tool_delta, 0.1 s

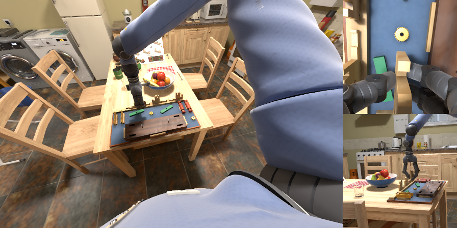R -207 536 549, 1 100 -3, 25 -4 -97, 6, tips 0 -15 176, 15 14 178, -15 14 178. Base. Camera 670, 0 76 65, 100 0 0

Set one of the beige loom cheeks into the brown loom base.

R547537501498500500494t500518492i500485494m500485494
